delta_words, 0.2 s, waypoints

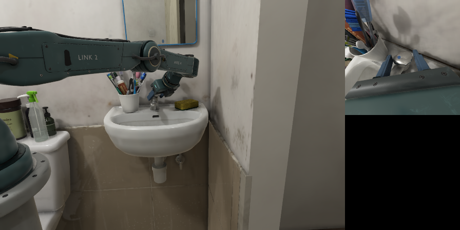R -85 204 962, -52 58 62, 77 0 64, 55. Camera 1073, -1 29 96, 100 4 0

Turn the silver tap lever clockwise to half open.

R tipaway 0 close 40
